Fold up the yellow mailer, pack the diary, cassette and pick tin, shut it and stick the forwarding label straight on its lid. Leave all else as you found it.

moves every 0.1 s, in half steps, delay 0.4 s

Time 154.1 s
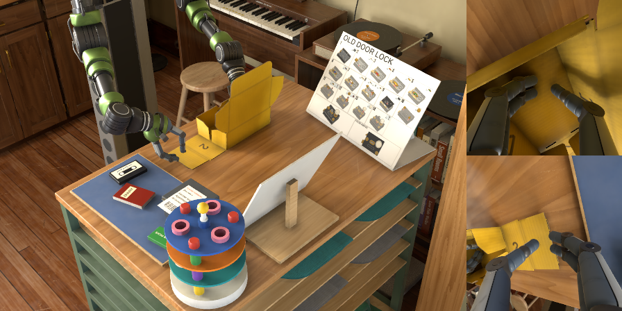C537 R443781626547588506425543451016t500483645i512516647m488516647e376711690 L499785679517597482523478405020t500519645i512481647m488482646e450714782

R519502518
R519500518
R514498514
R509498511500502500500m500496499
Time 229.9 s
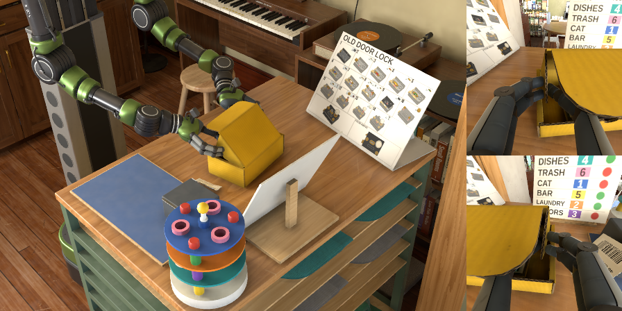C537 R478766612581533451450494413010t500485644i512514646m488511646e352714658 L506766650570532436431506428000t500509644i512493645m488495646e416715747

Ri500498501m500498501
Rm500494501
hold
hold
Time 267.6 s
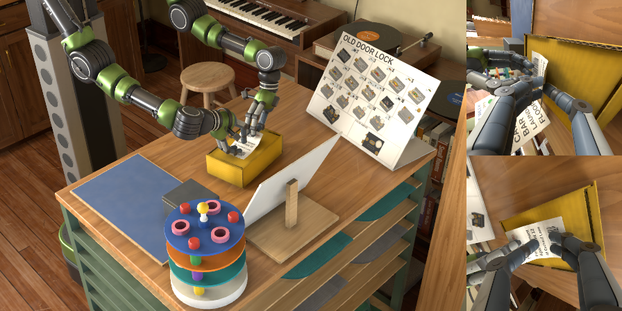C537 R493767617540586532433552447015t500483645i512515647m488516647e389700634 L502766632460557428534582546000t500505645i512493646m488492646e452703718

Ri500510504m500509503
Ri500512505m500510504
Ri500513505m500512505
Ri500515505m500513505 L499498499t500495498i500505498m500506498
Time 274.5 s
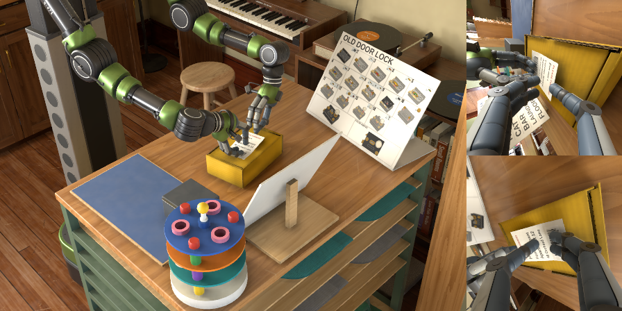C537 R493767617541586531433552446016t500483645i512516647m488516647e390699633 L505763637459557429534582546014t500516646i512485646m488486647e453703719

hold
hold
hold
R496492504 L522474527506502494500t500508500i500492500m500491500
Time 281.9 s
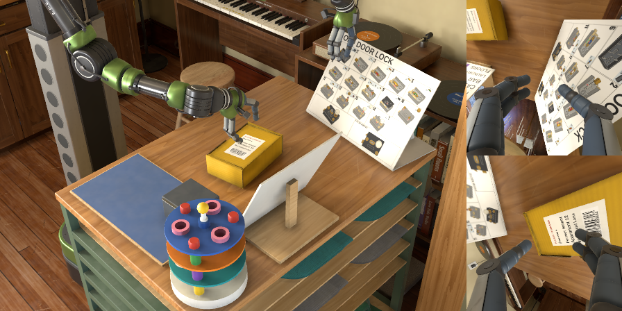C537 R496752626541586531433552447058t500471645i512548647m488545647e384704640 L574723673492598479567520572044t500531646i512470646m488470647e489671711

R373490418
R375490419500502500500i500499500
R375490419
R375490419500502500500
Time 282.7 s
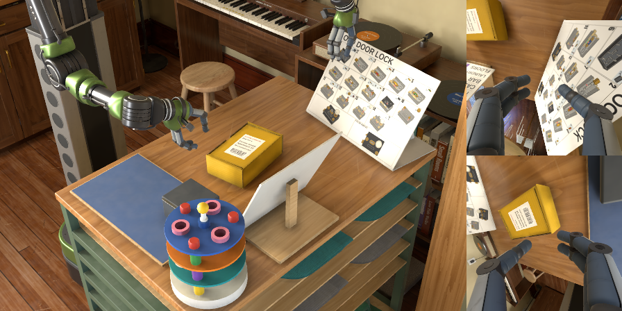C537 R458747600543585530432552448040t500471645i512528647m488528647e364710639 L574722674493598479567520572044t500531646i512470646m488470647e489671711

R375490419499504501500
R392492431
R427494454
hold
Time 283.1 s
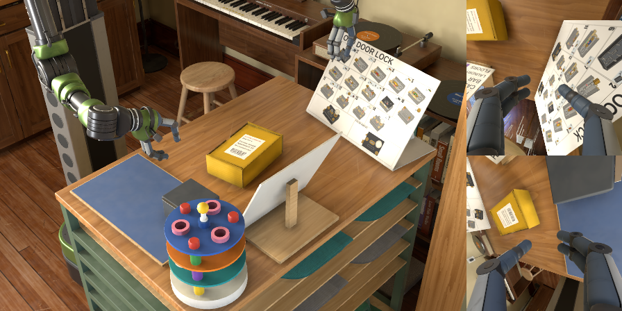C537 R438745586544585529432553449040t500471645i512528647m488528647e359710636 L574722673493598479567520572044t500531646i512470646m488470647e489671711

hold
hold
hold
hold
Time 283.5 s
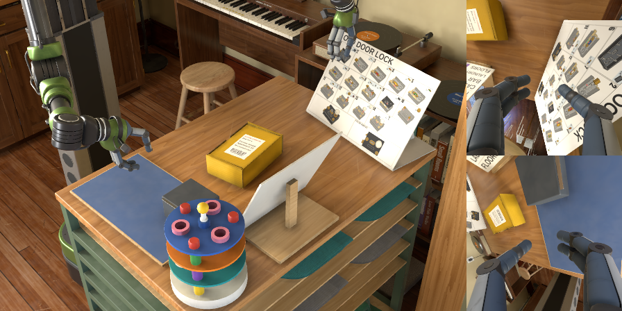C537 R423744576544585528431552450040t500471645i512528647m488528647e356710633 L574722673493598479567520572044t500531646i512470646m488470647e489671711

hold
hold
hold
hold
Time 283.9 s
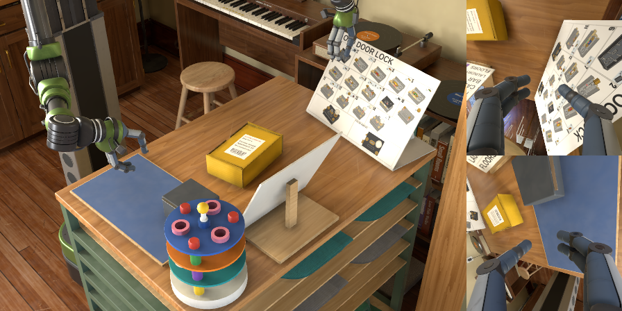C537 R422744575543586528430552450040t500471645i512528647m488528647e356710633 L574722673493598479567520572044t500531646i512470646m488470647e489671711

R500496503 L499496501
R500482503e501482496 L499482501e503476497
R499464501e501464496 L497464503e503458497
R499446501e501448496 L497446503e503444497
R499440501e501442496 L496440501e503438497
R499444501e501442496 L496444501e503438497
R499460501e501454496 L496458501e503450497
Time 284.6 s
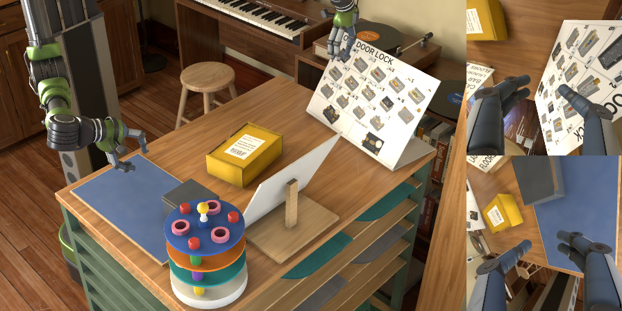C537 R422743576543586528430552450040t500471645i512528647m488528647e356708633 L574721673493598479567520572044t500531646i512470646m488470647e489669711

hold
hold
hold
hold
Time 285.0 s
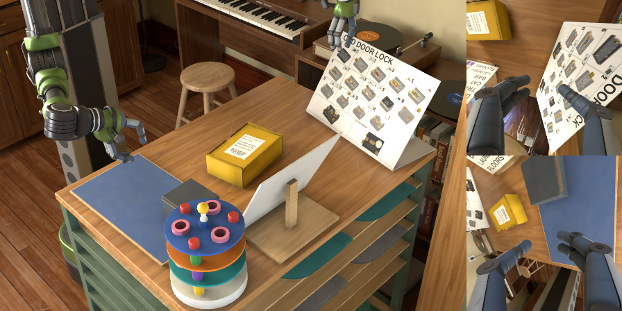C537 R422734576544586528430552450040t500471645i512528647m488528647e356699633 L574712673493598479567520572044t500531646i512470646m488470647e489660711

hold
hold
L497498503
B500505497
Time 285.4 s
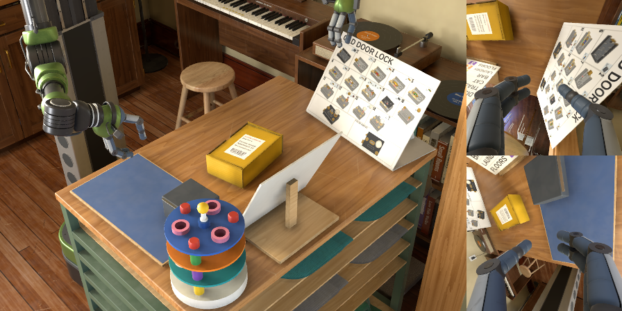C537 R422733575543586528430552450040t500471645i512528647m488528647e356698633 L574711673493598479567520572044t500531646i512470646m488470647e489659711

B500515492
B501527487
B501537482
B501546478
B502553474
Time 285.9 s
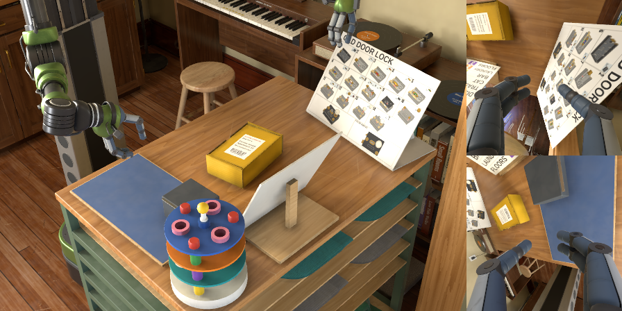C537 R422733576544585528430552451040t500471645i512528647m488528647e357698635 L574711673493598479567520571044t500531646i512470646m488470647e490659711

B503558471
B503562469
B502564468
B502564468
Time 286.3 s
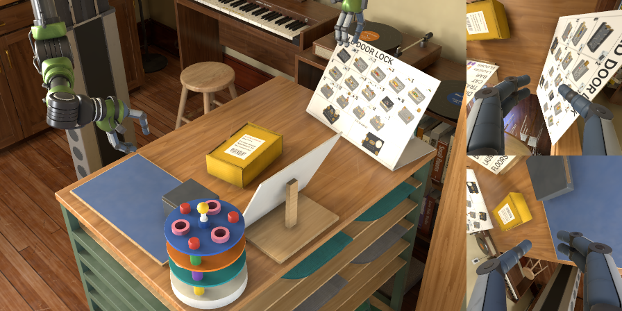C537 R425733585545585525428552455040t500471645i512528647m488528647e365698649 L583711674491598480571520567044t500531646i512470646m488470647e502659718

B503561469
B503557471
B502552474
B501545478
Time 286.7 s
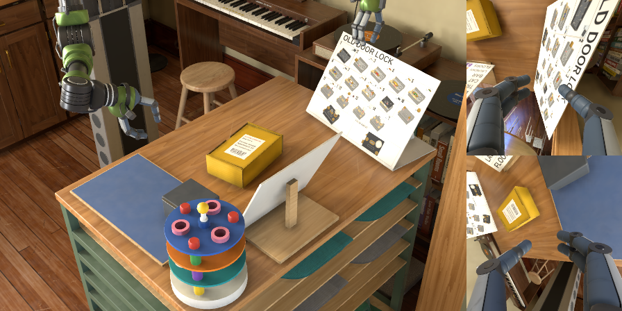C537 R431733600547586521424552462040t500471645i512528647m488528647e377698669 L597711673489598481577520560044t500531646i512470646m488470647e520659724

B501536483
B501525487
B500514492
hold
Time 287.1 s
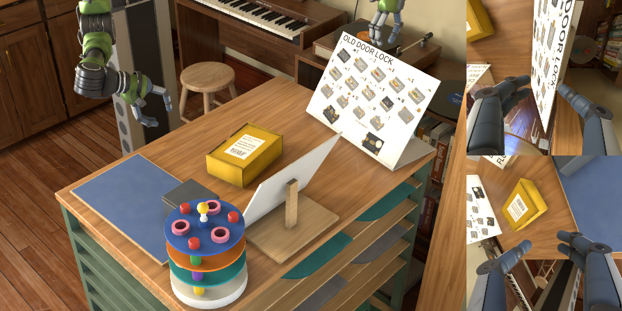C537 R438732613549586517421551468040t500471645i512528647m488528647e388698685 L609711672488597481582521554044t500531646i512470646m488470647e536659729

hold
hold
hold
hold
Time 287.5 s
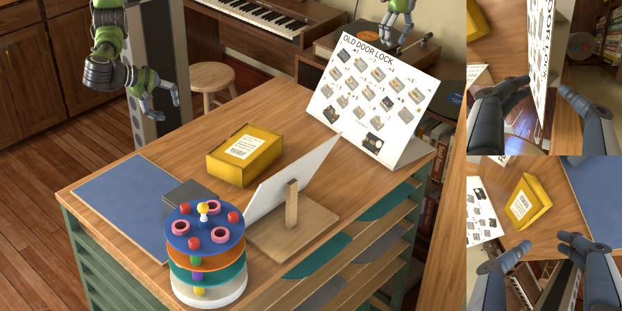C537 R441732618549586515419551471040t500471645i512528647m488528647e392698690 L614711671487597482584521551044t500531646i512470646m488470647e541659730

hold
L502524516
L499546524499498501500
L495562526
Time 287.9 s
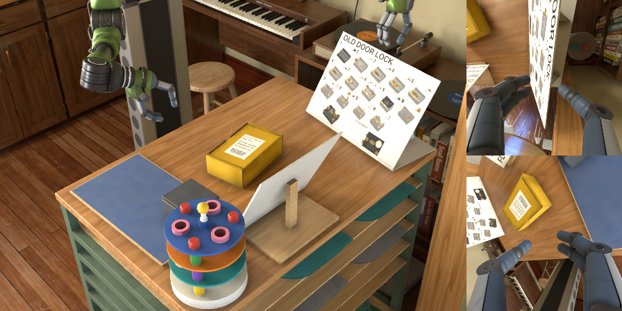C537 R440733617550585516420552471040t500471645i512528647m488528647e392698690 L612710670488598482584520551044t500531646i512470646m488470647e540659730

L493562521
L487554510
L484546502
L480540495
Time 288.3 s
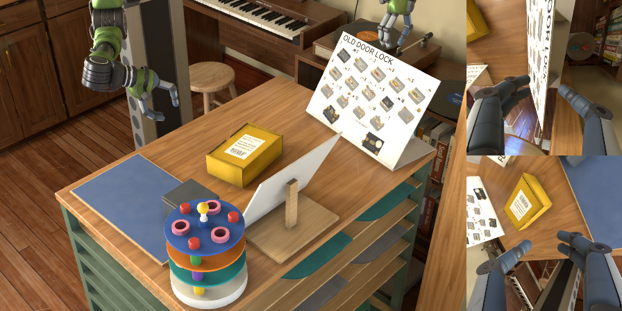C537 R441733617549586515420552470040t500471645i512528647m488528647e392698690 L613715673487597482583521551044t500531646i512470646m488470647e540661732

L477540492
L477538492
L479534490
L484524493
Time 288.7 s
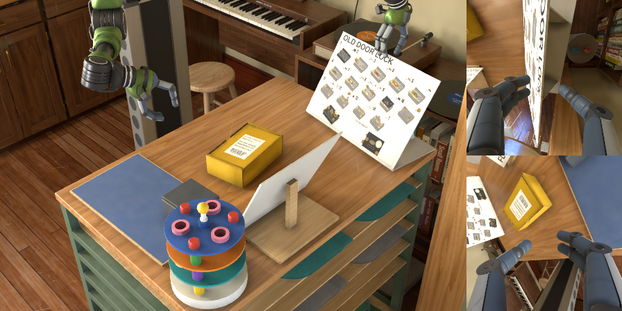C537 R440733617549586515420552471040t500471645i512528647m488528647e392698690 L612724674487597481583521552044t500531646i512470646m488470647e539664732

hold
hold
hold
hold
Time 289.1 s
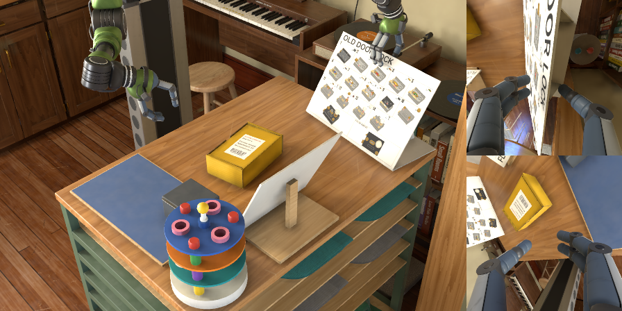C537 R440733617549586515420552471040t500471645i512528647m488528647e392698690 L609730672487597481583521552044t500531646i512470646m488470647e537665732

hold
hold
L497496503
L496494504
hold
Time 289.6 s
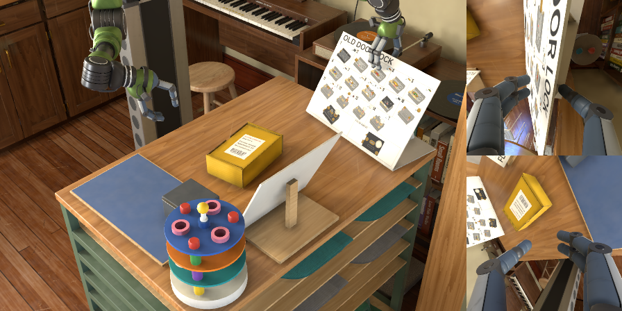C537 R440733617549586515420552471040t500471645i512528647m488528647e392698690 L608731672487597481583521552044t500531646i512470646m488470647e537665732

hold
L496498504
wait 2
L497498500t500498500i500501500m500502500
L496498499t500494500i500505500m500505500
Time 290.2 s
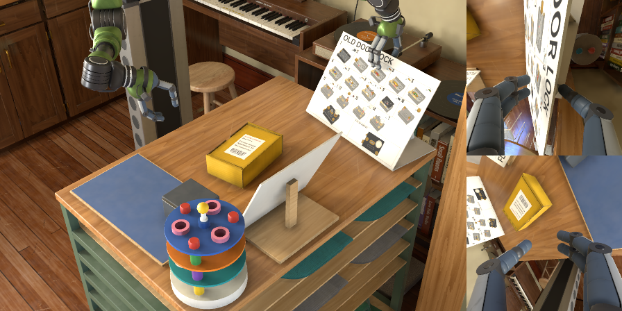C537 R440733617549586515420552471040t500471645i512528647m488528647e392698690 L608731672487597481583521552044t500531646i512470646m488470647e537665732

hold
Lt500494500i500505500m500505500
Lt500494500i500504500m500505500
Lt500494500i500504500m500505500
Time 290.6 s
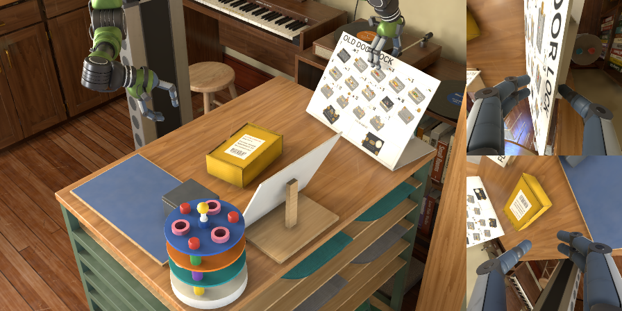C537 R440733617549586515420552471040t500471645i512528647m488528647e392698690 L607731672487597481583521552040t500529646i512472646m488472647e536665732

Lt500494500i500504500m500505500
Lt500494500i500504500m500505500
Lt500494500i500504500m500505500
Lt500494500i500504500m500505500
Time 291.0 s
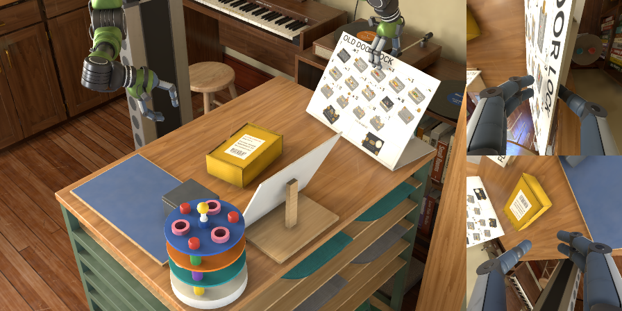C537 R440733617549586515420552471040t500471645i512528647m488528647e392698690 L607731671487597481583521552026t500521646i512477646m488478647e536665732

Lt500494500i500504500m500505500
Lt500494500i500504500m500505500
Lt500494500i500504500m500505500
Lt500499499i500504500m500505500
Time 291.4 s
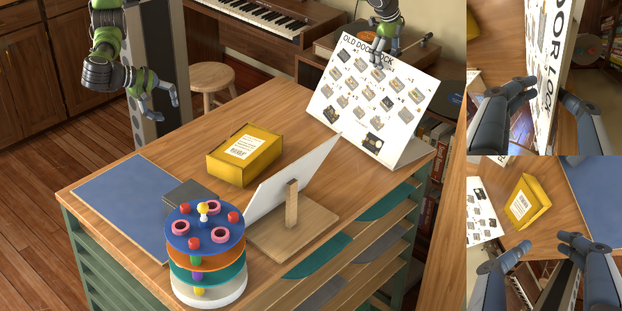C537 R440733617549586515420552471040t500471645i512528647m488528647e392698690 L607731671487597481583521552014t500514646i512482646m488484647e536665732

Lt500500499i500504500m500505500
Li500504500m500505500
Li500505500m500505500
Li500505500m500500499
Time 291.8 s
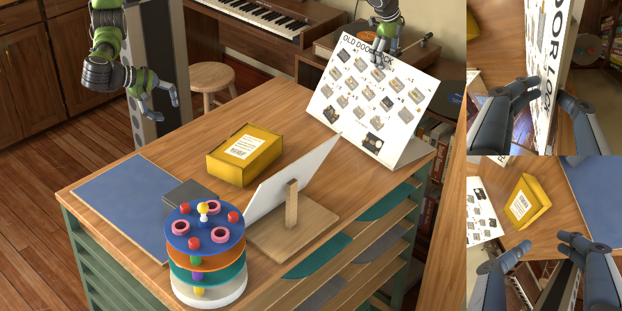C537 R440733617549586515420552471040t500471645i512528647m488528647e392698690 L607731671487597481583521552004t500509646i512486646m488490647e536665732

Li500505500
Li500501500m500502499
Lt500493497i500504498m500507498
Lt500487494i500508496m500512496
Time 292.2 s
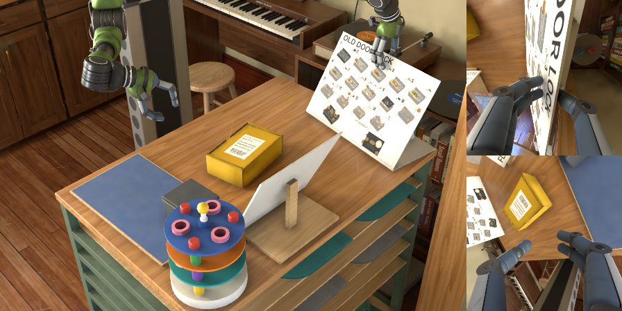C537 R440733617549586515420552471040t500471645i512528647m488528647e392698690 L607731671487597481583521552002t500511646i512492647m488492647e536665732

L496496501t500483491i500512494m500513494
L491492497t500484492
L483486492i500510495
L474480486m500512495
L469476483
L464474482
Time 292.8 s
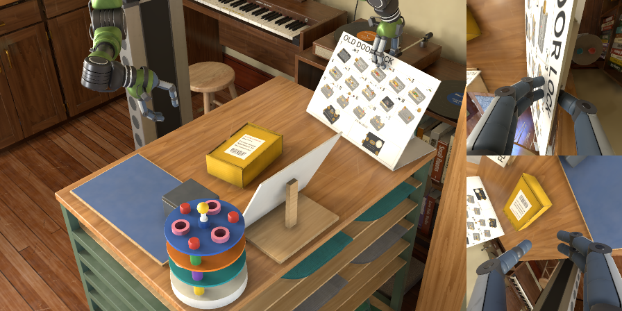C537 R440733617549586515420552471040t500471645i512528647m488528647e392698690 L607731671487597481583521552000t500510645i512493646m488494646e536666732

L464472479
L463470481
L466468483
L469464483
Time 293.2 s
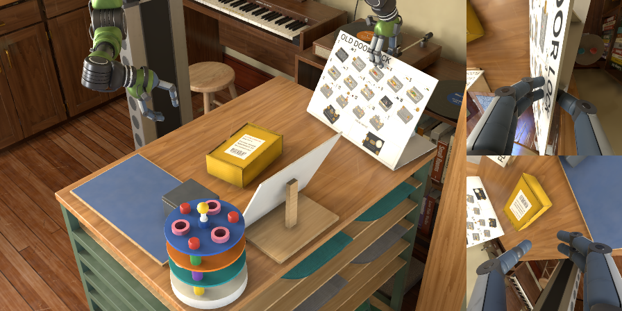C537 R440733617549586515420552471040t500471645i512528647m488528647e392698690 L604729669487597481583521552000t500509645i512493646m488494646e534667731

L472460486
L476456488t500486494m500513494
L480454492
L483452492
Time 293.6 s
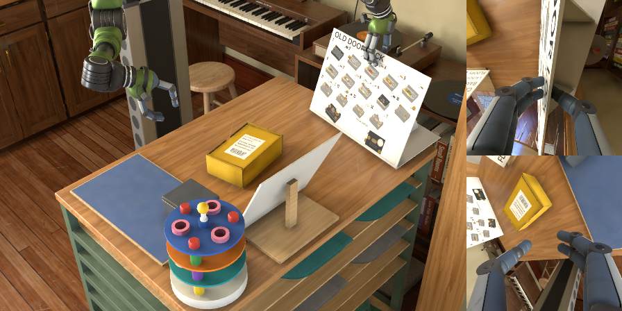C537 R440733617549586515420552471040t500471645i512528647m488528647e392698690 L598724665487597481583521552000t500509644i512493646m488494647e531669730

L489458494
L491472497
L496484501
Lt500487494i500511495m500514493
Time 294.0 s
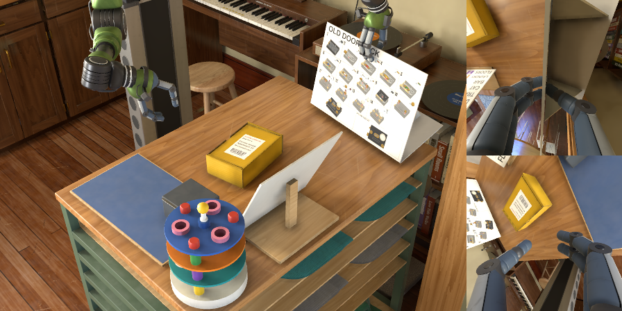C537 R440733617549586515420552471040t500471645i512528647m488528647e392698690 L595718663487597481583521552000t500508645i512493646m488494647e529669729

hold
hold
L478496526500502500500
L457494547500506500500
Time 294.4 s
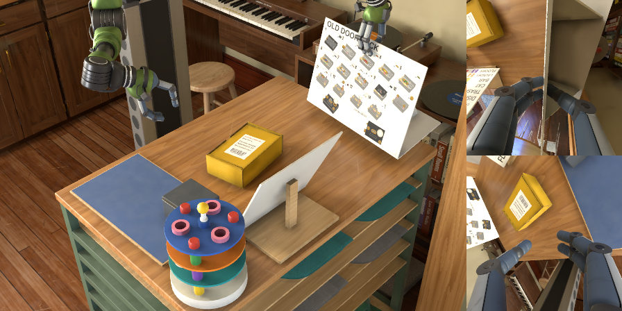C537 R440733617549586515420552471040t500471645i512528647m488528647e392698690 L593714662487597481583521552000t500508645i512493646m488494647e529669728

L440494564500510500500
L433494571500510500500
L432494573500510500500
L432494573500510500500
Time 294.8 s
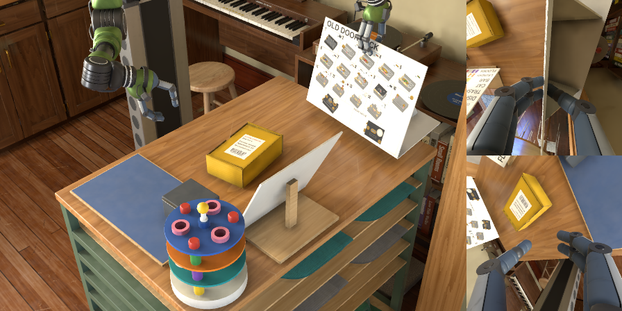C537 R440733617549586516420552471040t500471645i512528647m488528647e392698690 L592714664487597481583521551000t500508645i512493646m488494647e527672730

L433494571500512500500
L433496571501512501500
L432496573501514501500
L430494572501514501500
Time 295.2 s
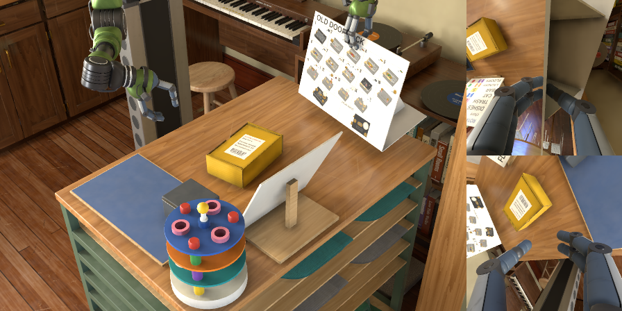C537 R440732617549586515420552471040t500471645i512528647m488528647e392698690 L582713674486597482586521547000t500508645i512493646m488494647e519683740

L430494572500516500500
L430494569500518500500
L430496569500520500500
L429496567500520500500
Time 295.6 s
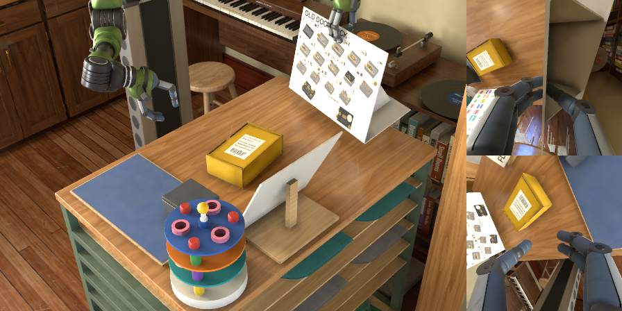C537 R440733617549586516420552471040t500471645i512528647m488528647e392698690 L571713685485597483589521541000t500508645i512493646m488494646e511691749

L427498566501522501500
L426498564501524501500
L426498564501526501500t500488494m500515492
L424498563500528500500
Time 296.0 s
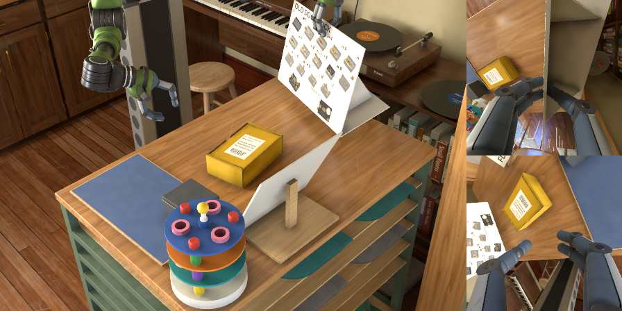C537 R440733617549586516420552471040t500471645i512528647m488528647e392698690 L560712696484597484593521532000t500508645i512493646m488494646e502697758

L424498563500528500500
L421498560500530500500
L420496556500532500500
L417496550500534500500
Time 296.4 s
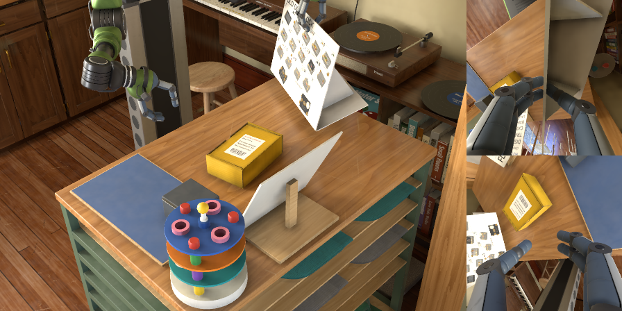C537 R440733617549586516420552471040t500471645i512528647m488528647e392698690 L548712706482597487596521519000t500508645i512493646m488494646e494701768

L416498541500538503500
L414498534500540503500
L415498524501540501500
L417498514500540500500
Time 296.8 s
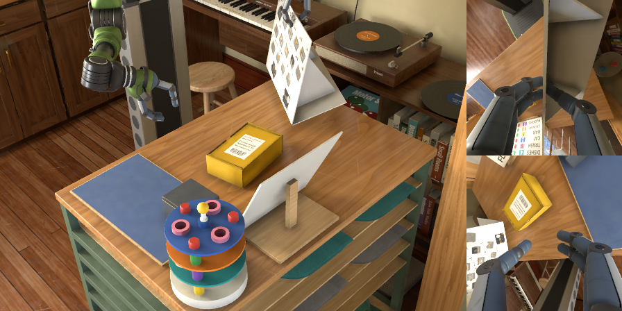C537 R440733617549586516420552471040t500471645i512528647m488528647e392698690 L536712715480598490598520503000t500509645i512493646m488495646e484703778

L419498502500542500500
L421498492499542501500
L422498485499542501500
L422498480499542501500
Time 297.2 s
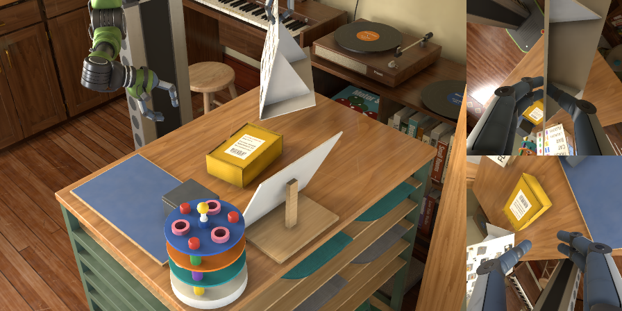C537 R440733617549586516420552471040t500471645i512528647m488528647e392698690 L522712720478597495596521482000t500509645i512493646m488495646e478703787

L420498470499542501500
L420498461500540500500
L423500450500536500500
L426500441500534500500
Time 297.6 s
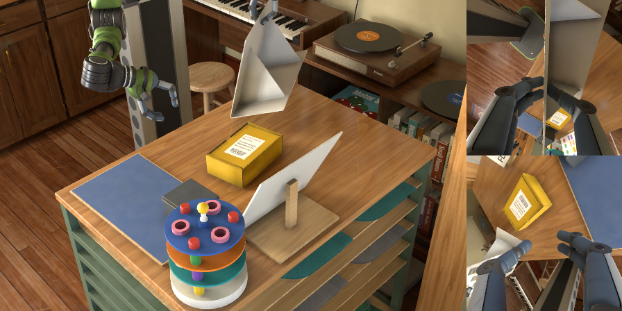C537 R440733617549586515420552471040t500471645i512528647m488528647e392698689 L510712719478597500590521460000t500509645i512493646m488495646e477702792

L430502434499530501500
L436502429499526501500
L440504427499522501500
L445506427499520501500
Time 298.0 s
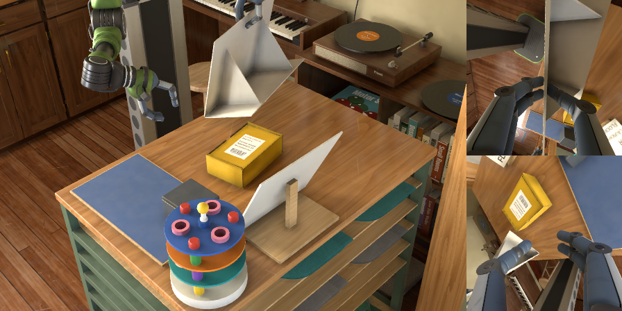C537 R440733617549586515420552471040t500471645i512528647m488528647e392698689 L497713712479598505579520442000t500509645i512493646m488495646e480703789

L454512435499518501500
L464518445499514501500
L480528463
L490536479
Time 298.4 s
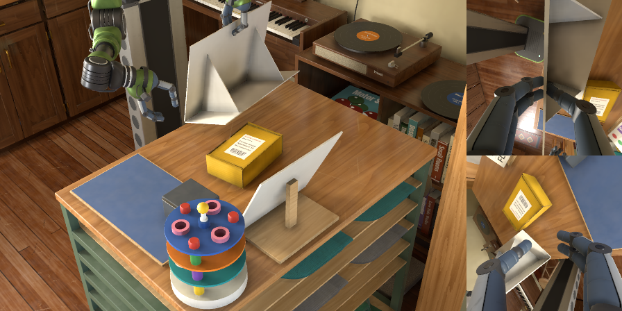C537 R440733617549586515420552471040t500471645i512528647m488528647e392698690 L487714701480598509569521431000t500509645i512493646m488495646e481703779

L500528492
L501516499500502500500
hold
hold
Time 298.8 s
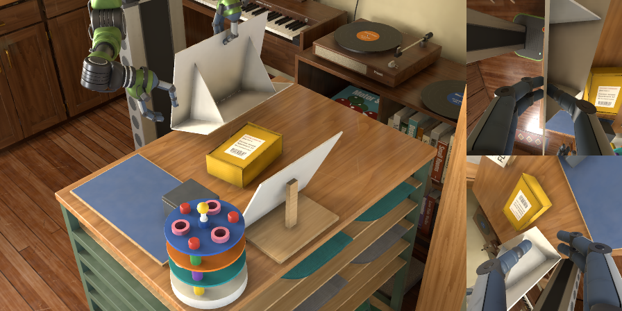C537 R440733617549586516420552471040t500471645i512528647m488528647e392698690 L481717692480597510564521426000t500509645i512493646m488495646e481702774

hold
hold
Lt500488495m500515492
L501498504
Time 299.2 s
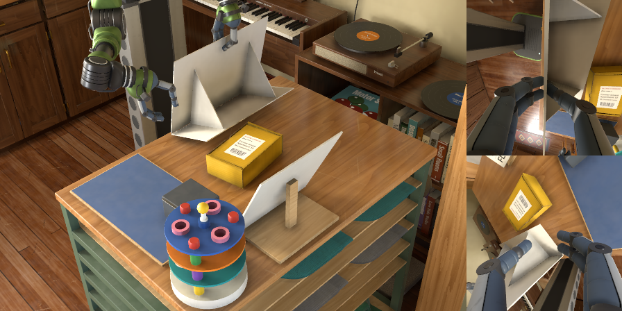C537 R440733617549586515420552471040t500471645i512528647m488528647e392698690 L481720691480597510563521426000t500509645i512493646m488495646e481702775

hold
hold
L503498503
hold
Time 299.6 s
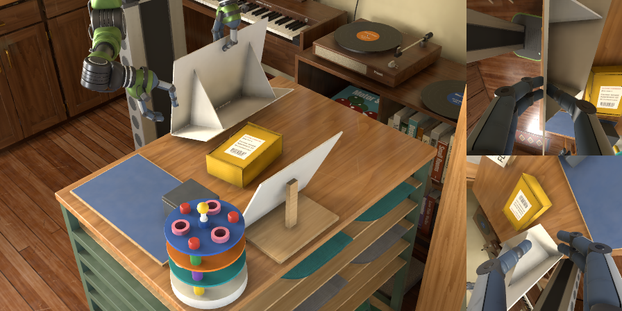C537 R440733617549586516420552471040t500471645i512528647m488528647e392698690 L481720691480597510563521425000t500509645i512493646m488495646e481703775

hold
hold
L501510501
L504520499
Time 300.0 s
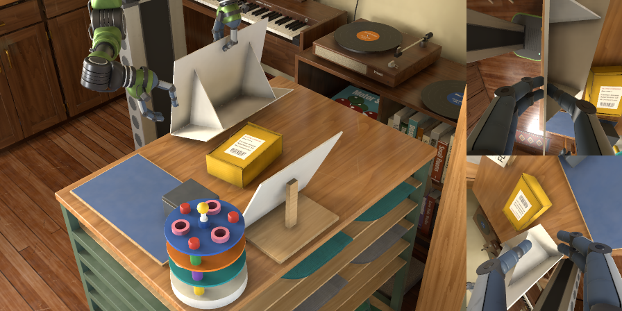C537 R440733617549586515420552471040t500471645i512528647m488528647e392698690 L482721691480597510563521425000t500509645i512493646m488495646e481703775

L511524491
L517520483
L522516477
L525512474497500500500
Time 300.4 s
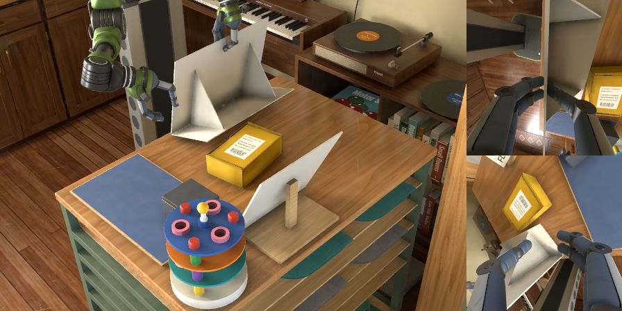C537 R440733617549586516420552471040t500471645i512528647m488528647e392698690 L482721691480597510563521425000t500509645i512493646m488495646e481703775

L525514474
L525516474
L525516474
L524518476
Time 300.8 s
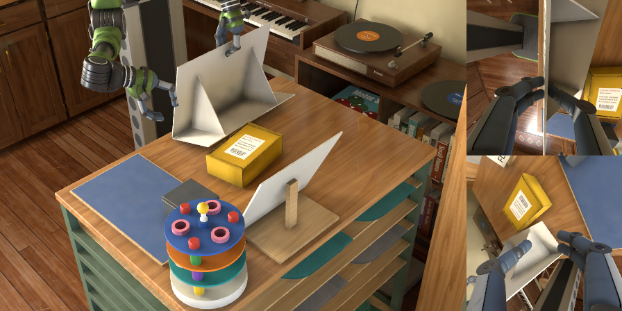C537 R440733617549586515420552471040t500471645i512528647m488528647e392698690 L485725688480597510563521425000t500509645i512493646m488495646e482702773

L524518476
L524520476
L524520476
L522520477
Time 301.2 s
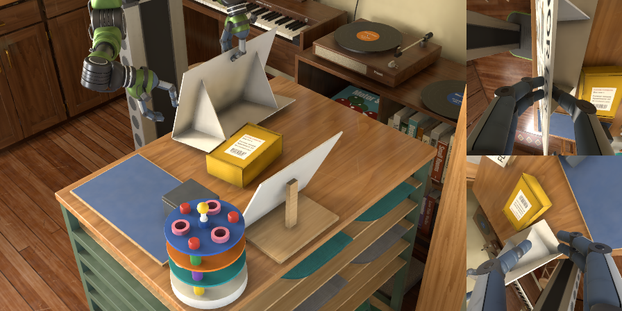C537 R440733617549586515420552471040t500471645i512528647m488528647e392698690 L489727683480597510563521425000t500509645i512493646m488495646e482702770

L515514484
hold
L503502500
hold
